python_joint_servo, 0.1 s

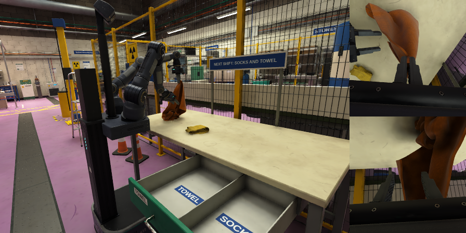R joints -32 44 -6 119 -131 35 140, 523 -20 979, 76 9 -64, -13 99 0, 50. L joints -18 58 15 31 -27 97 -51, 621 41 1153, 2 -9 -100, 97 26 0, 3. Torso joints 568. Base. Camera -467 -1253 1249, 60 76 -24, 78 -63 -5
right.servo_j([-0.564, 0.760, -0.100, 2.072, -2.290, 0.609, 2.441])
right.gripper.move(0.050)
left.servo_j([-0.312, 1.005, 0.256, 0.539, -0.466, 1.698, -0.895])
left.gripper.move(0.003)
torso.move(0.568)
base.move(0.000, 0.000, 0.000)

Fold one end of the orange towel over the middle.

right.servo_j([-0.519, 0.816, -0.110, 2.025, -2.342, 0.611, 2.480])
right.gripper.move(0.046)
left.servo_j([-0.312, 1.004, 0.257, 0.538, -0.466, 1.698, -0.898])
left.gripper.move(0.000)
